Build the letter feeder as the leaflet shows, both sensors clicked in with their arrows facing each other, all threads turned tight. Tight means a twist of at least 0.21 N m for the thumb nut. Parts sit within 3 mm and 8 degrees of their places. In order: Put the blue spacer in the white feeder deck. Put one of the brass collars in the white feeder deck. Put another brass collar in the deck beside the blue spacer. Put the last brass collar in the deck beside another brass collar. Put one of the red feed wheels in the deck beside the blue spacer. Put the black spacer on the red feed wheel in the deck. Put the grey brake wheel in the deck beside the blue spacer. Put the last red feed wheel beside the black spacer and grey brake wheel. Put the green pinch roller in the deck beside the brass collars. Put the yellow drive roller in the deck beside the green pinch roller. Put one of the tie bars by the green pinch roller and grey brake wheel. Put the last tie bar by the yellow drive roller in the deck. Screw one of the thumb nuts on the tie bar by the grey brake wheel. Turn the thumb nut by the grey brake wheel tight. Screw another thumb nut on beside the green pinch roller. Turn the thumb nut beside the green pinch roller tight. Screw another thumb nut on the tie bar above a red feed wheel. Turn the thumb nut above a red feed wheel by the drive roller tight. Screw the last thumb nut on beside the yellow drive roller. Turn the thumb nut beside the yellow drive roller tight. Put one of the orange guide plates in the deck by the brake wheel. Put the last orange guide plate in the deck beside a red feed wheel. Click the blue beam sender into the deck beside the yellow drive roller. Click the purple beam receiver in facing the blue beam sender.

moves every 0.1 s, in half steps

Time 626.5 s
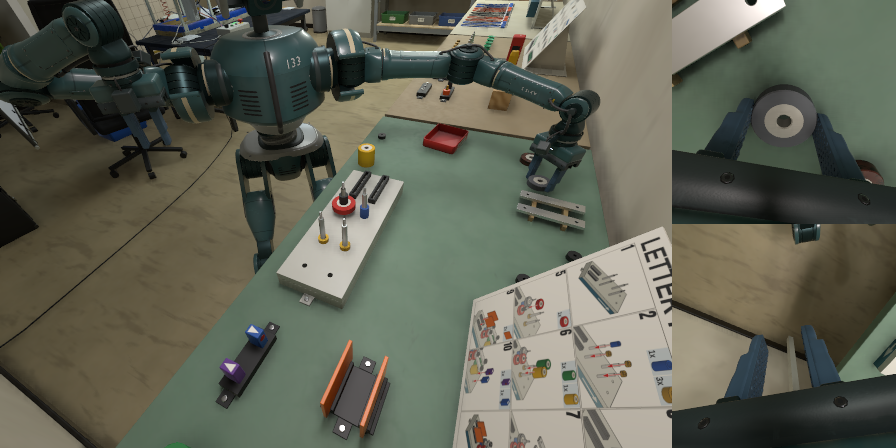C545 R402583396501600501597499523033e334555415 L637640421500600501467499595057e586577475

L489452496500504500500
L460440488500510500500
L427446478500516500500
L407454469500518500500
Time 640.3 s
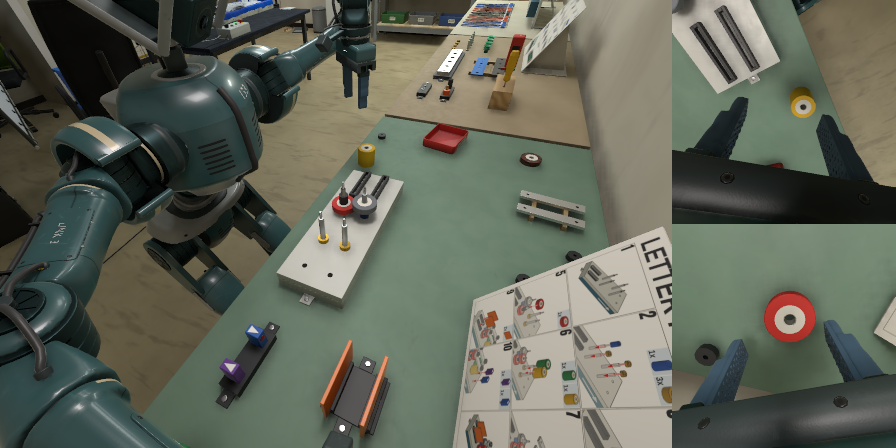C545 R494628243499600502600500507074e429568280 L510583437499600500460499591067e509558506

R505502497500502500500
hold
hold
R505518504498500499500
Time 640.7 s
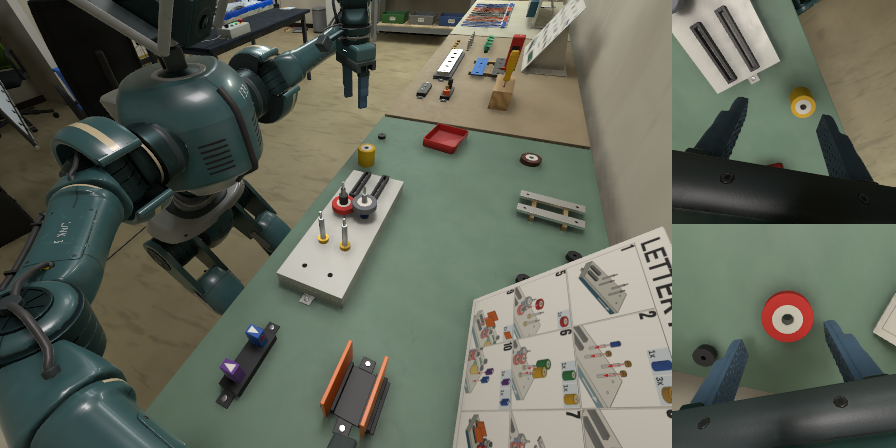C545 R494628243499600502600501507074e431569281 L510583437499600500460499591067e509558506

R508536507
R506538506
R503528503
R501526503
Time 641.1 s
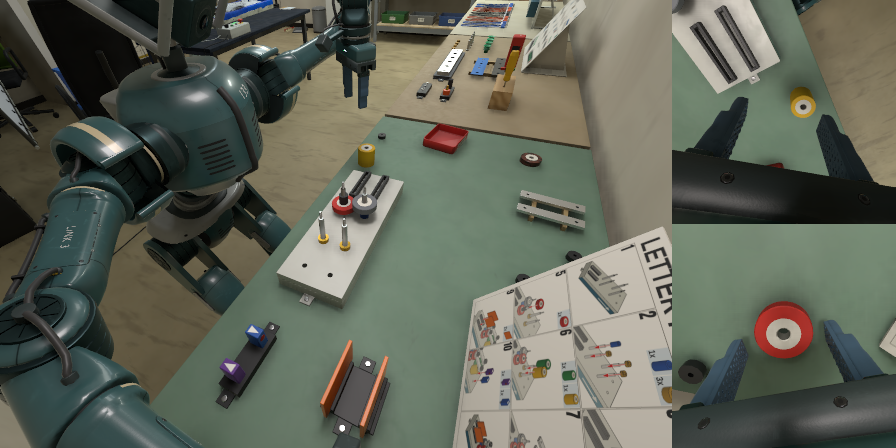C545 R495635244499600501600501506074e431571281 L510583437499600500460499591067e509558506

R502528501
R500522500
R500512500
R500506500
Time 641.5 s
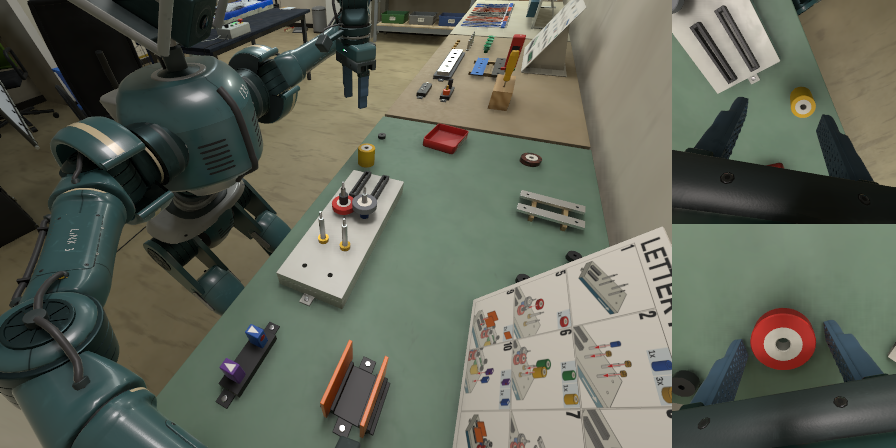C545 R495639245499600501600501506074e431573281 L510583437499600500460499591067e509558506

R500504500
hold
hold
hold
R500500500500500500460
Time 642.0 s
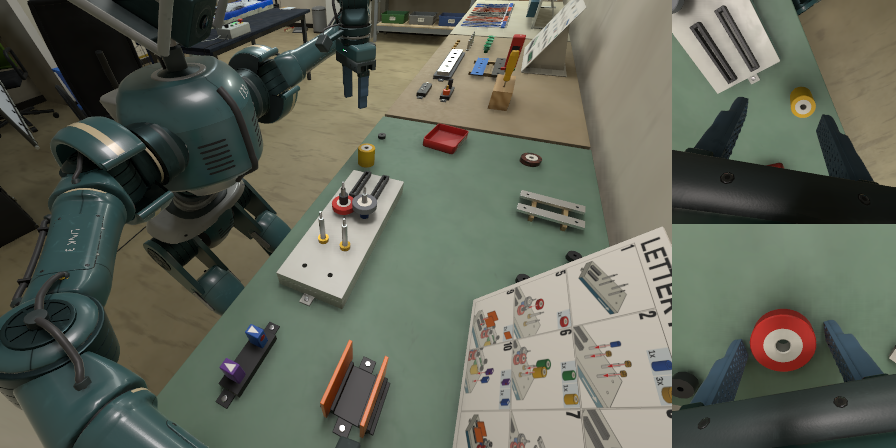C545 R495639245499600501600501506074e432574281 L510583437499600500460499591067e509558506

R498500499501500498460
R498500499501500498460
R498500499500500500460
R500500500500500500490
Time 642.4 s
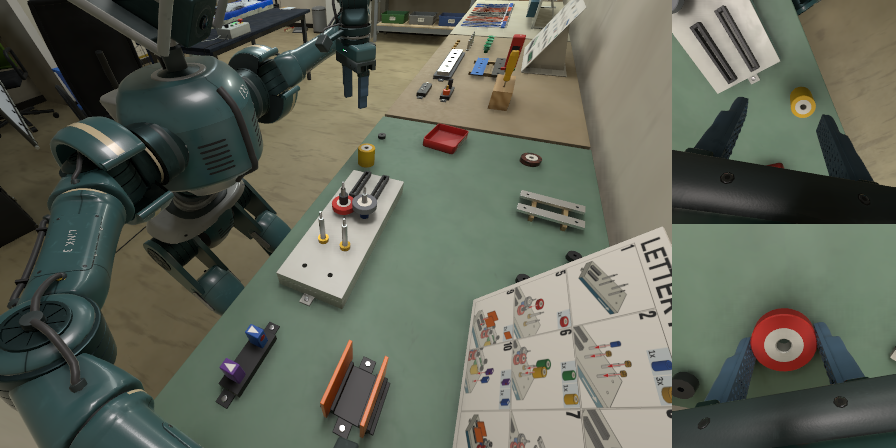C545 R495640244500600501600500506056e431574281 L510583437499600500460499591067e509558506

R500500500500500500490
R500500500500500500490
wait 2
R501476503500498500500
R501450511499496502500
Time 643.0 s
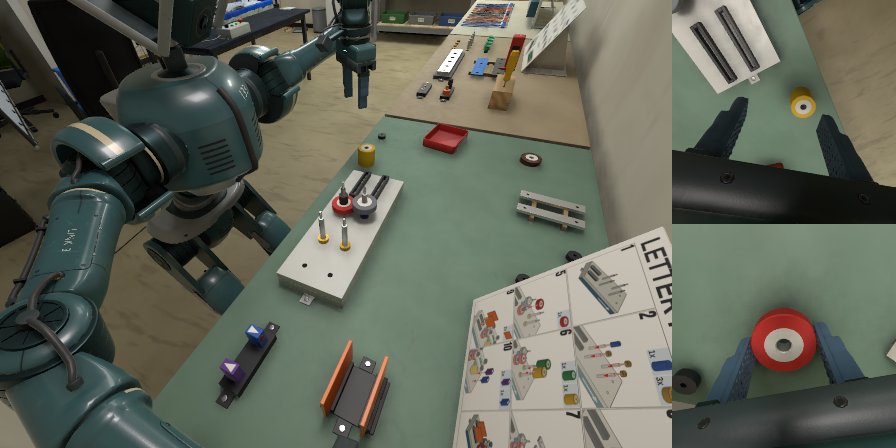C545 R495638245500600501600500507056e431573281 L510583437499600501460499591067e509558506

R504432537499490502500
R507430568502482501500
R509434587502478501500
R507440593502478501500e477462499
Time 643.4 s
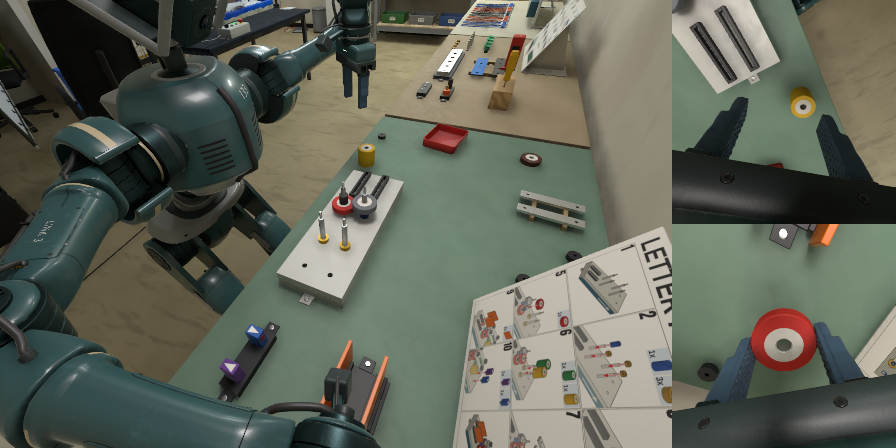C545 R496624257499600501598501518056e426566279 L510583437499600500460499591067e509558506

R509444598502478501500
R509446600502478501500
R510450601502478501500
R510452602503478499500
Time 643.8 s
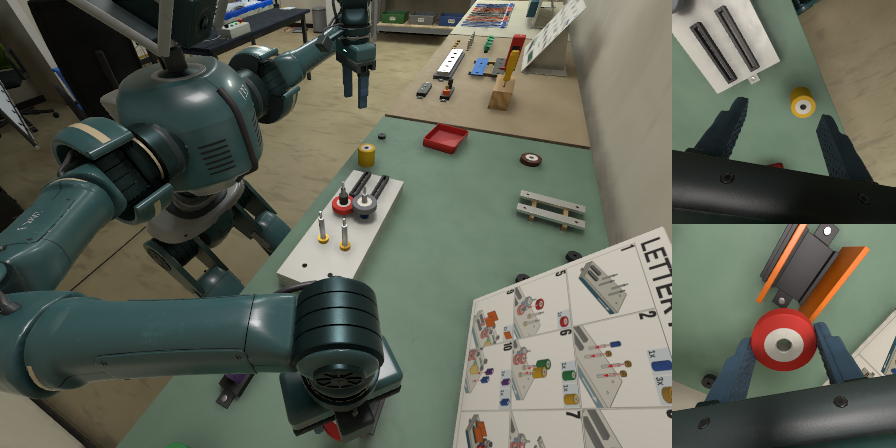C545 R498611280499600501593501536056e424560280 L510583437499600501460499591067e509558506

R509454604501478498500
R509458604500478500500
R511464605502478501500
R512470608502478501500e532474519
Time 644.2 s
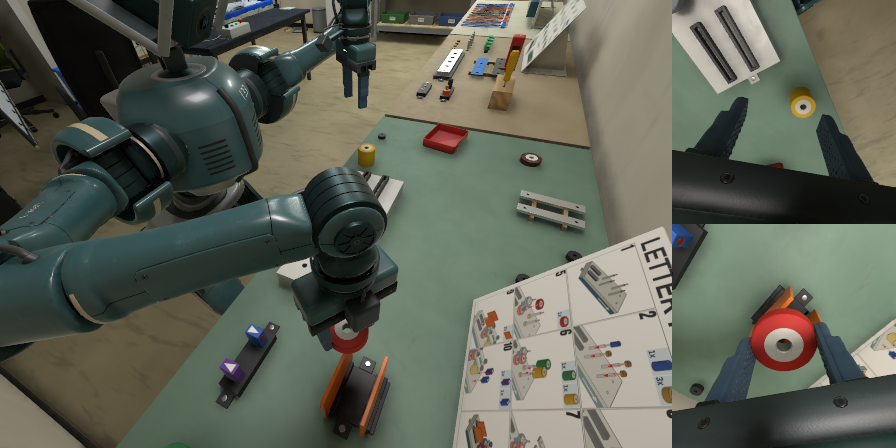C545 R500603302499600501586500550056e427555282 L510583437499600501460499591067e509558506

R510476609502478501500e535472522
R510478609502478501500
R509484611502478501500
R510488613501478498500
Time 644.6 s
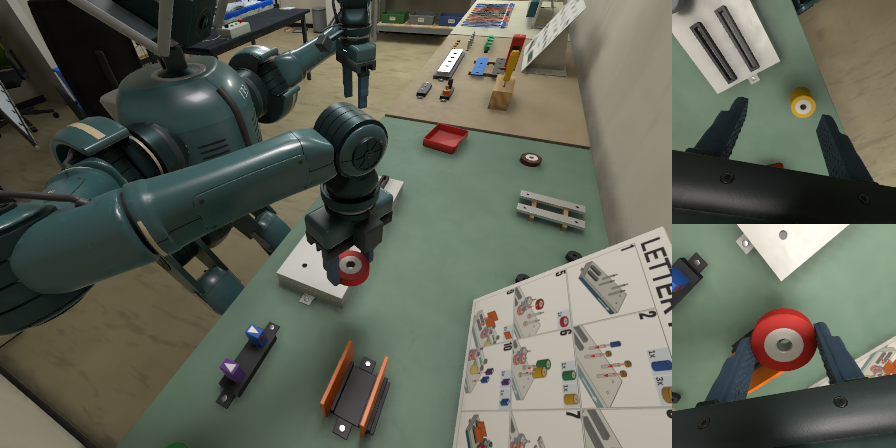C545 R502599325499600501577500563056e436550288 L510583437499600501460499591067e509558506

R510494613501478498500
R510498613502478501500e555482544
R509504611502478501500e556484548
R509506611500478500500e556488553
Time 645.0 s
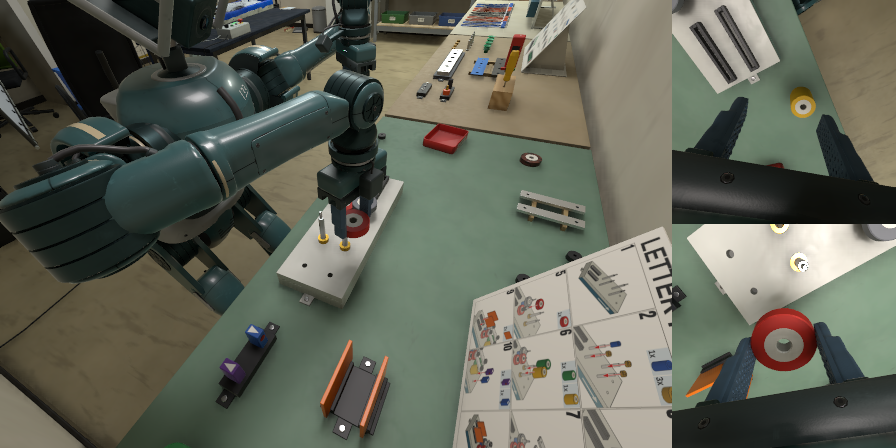C545 R504599348499600501566500575056e447547297 L510583437499600501460499591067e509558506

R509508611501480498500e557492557
R511512611503478499500e557496562
R510514613503478499500
R510516609500478500500
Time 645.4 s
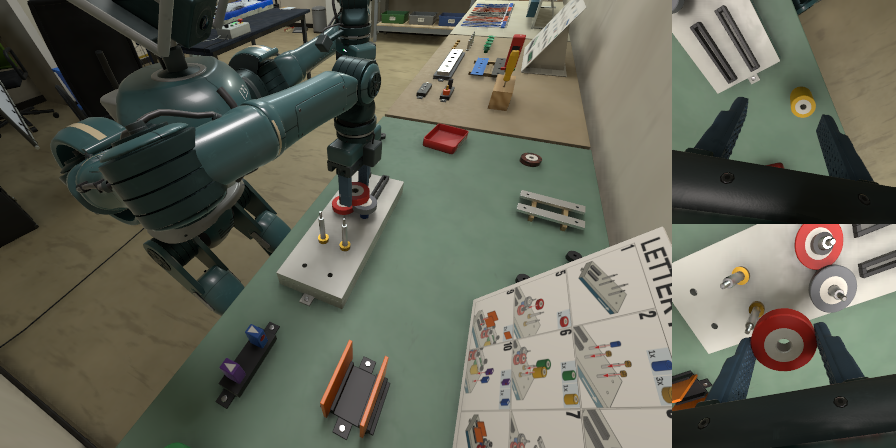C545 R506601372499600501553500584056e459546310 L510583437499600501460499591067e509558506

R507514591500482500500
R505510573501486498500
R504506550501490498500
R503506535500492500500
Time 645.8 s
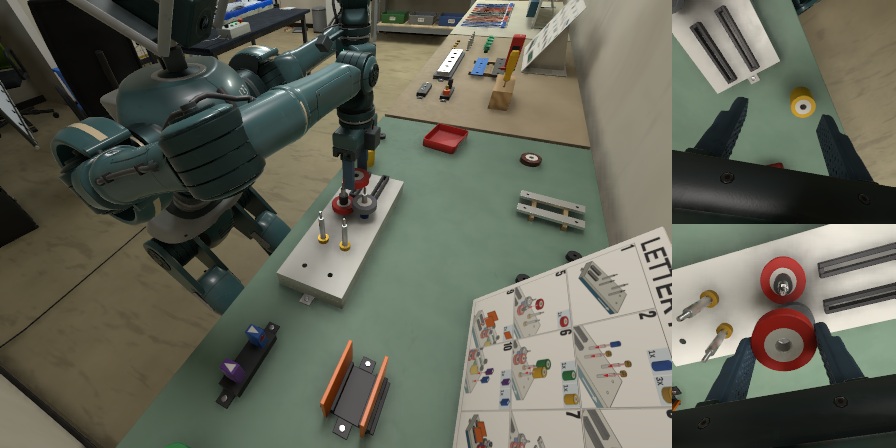C545 R507603386499600501545500589056e467547321 L510583437499600501460499591067e509558506

R501504517502496501500
hold
hold
R485502506
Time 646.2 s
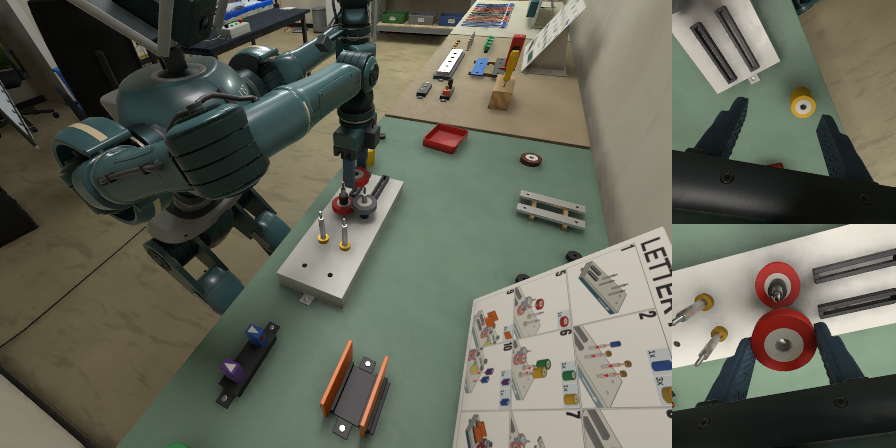C545 R507604387499600501544499590056e468547323 L510583437499600501460499591067e509558506

R470504515
R465506518
R470506515e497488503
R482510509500500500500e499492504
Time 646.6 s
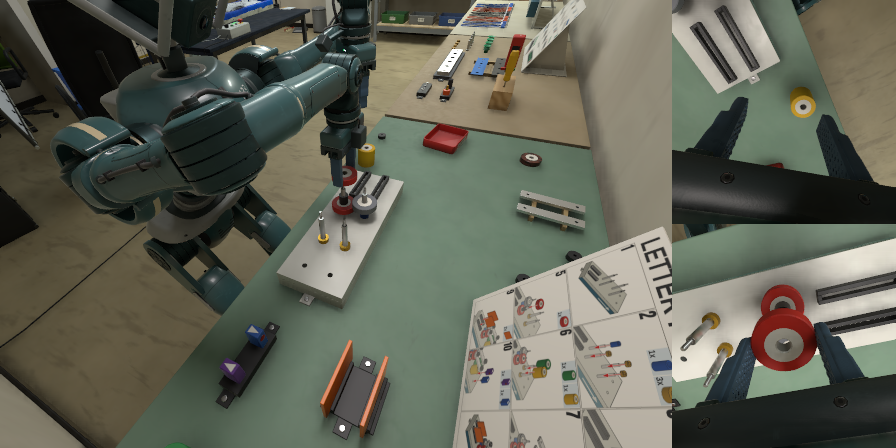C545 R500605390499600501544499590056e467546323 L510583437499600500460499591067e509558506

R492514504
R500518500
R502520501
R500522500
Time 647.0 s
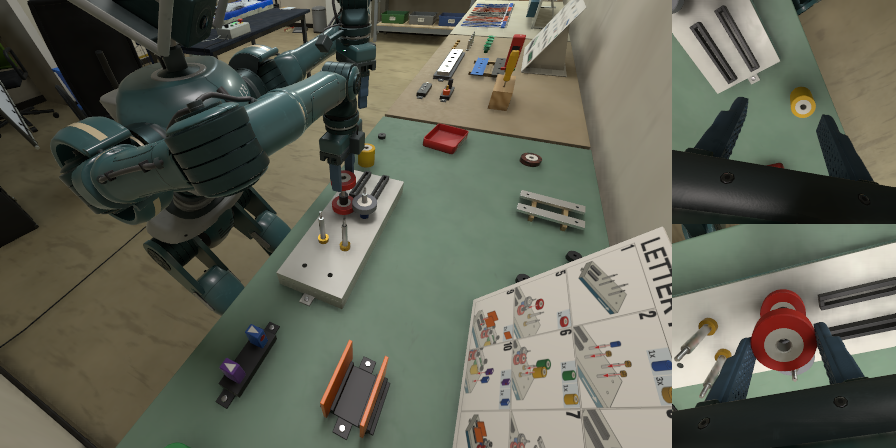C545 R500609391499600501544499590056e468547323 L510583437499600500460499591067e509558506

R498520499
R500518500
R500514500
R500510500
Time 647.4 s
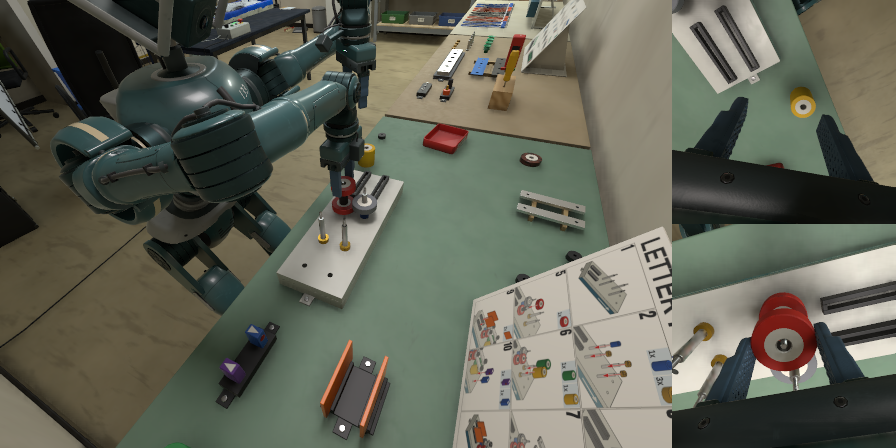C545 R499613391499600501544499590056e468549323 L510583437499600500460499591067e509558506

R500508500
hold
R500502500
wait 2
R500508500
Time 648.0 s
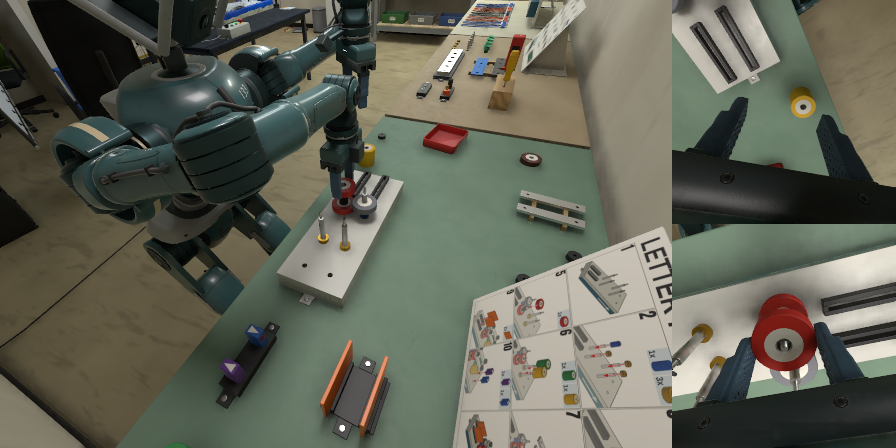C545 R500614391499600501544499590056e469549323 L510583437499600500460499591067e509558506

R499516502
R499516502
R500510500
R500506500
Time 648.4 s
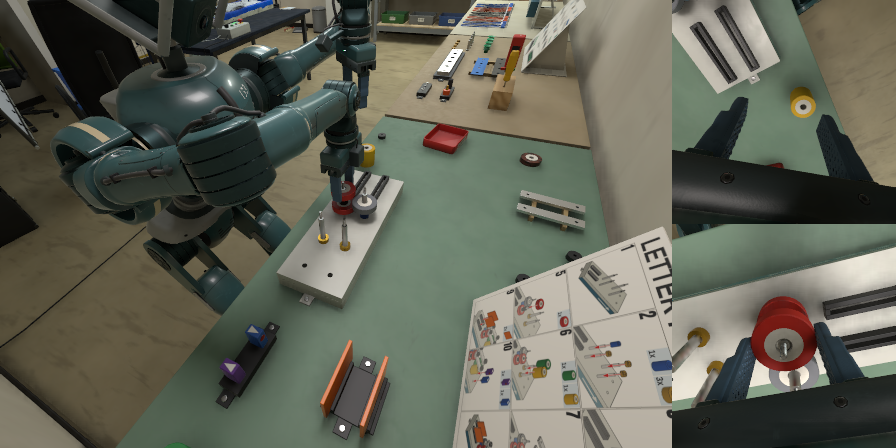C545 R499616391499600501544499590056e469550323 L510583437499600500460499591067e509558506

R500504500
R500502500
hold
hold
R500502500500500500511
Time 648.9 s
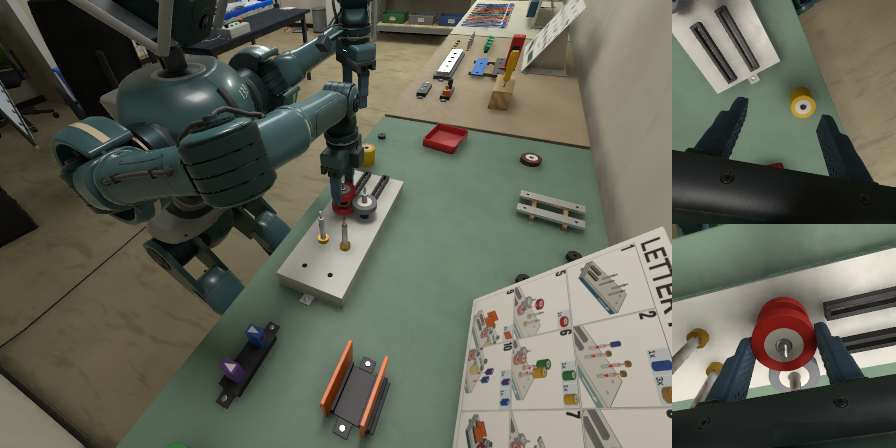C545 R499617391499600501544499590057e469551323 L510583437499600500460499591067e509558506

hold
hold
hold
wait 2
R500474500
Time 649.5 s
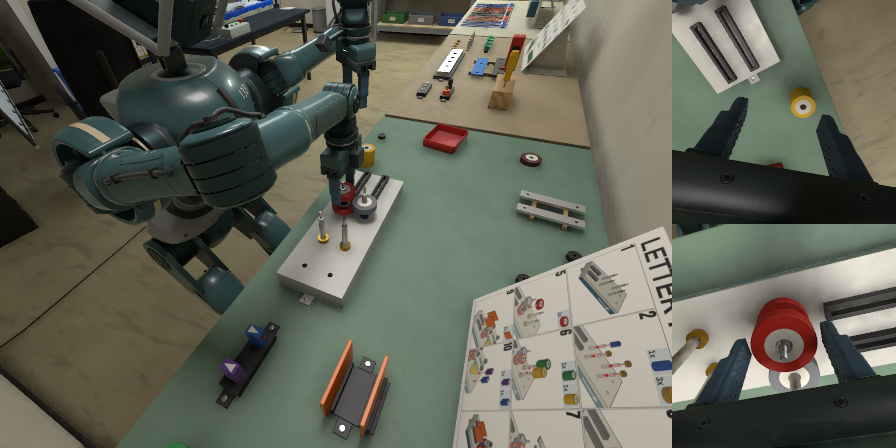C545 R499617391499600501544499590067e469551323 L510583437499600500460499591067e509558506

R499448497
R495424490498502499500
R487418475497506501500
R474442445499512502500
